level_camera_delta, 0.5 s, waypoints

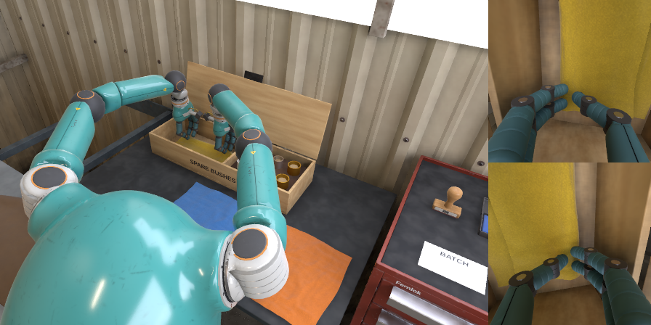R -48 748 1029, 7 99 16, 53 -17 83, 3, tips 0 -11 145, 12 9 147, -12 10 147. L -192 750 1116, 10 99 14, -53 17 -83, 5, tips 0 12 145, 12 -10 146, -12 -10 146. Base. Camera 789, 1 62 78, 100 -2 0

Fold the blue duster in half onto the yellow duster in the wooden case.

R498511496497500502501t500500500i500500500m500500500 L499510497498500501501t500500500i500500500m500500500 B500500500
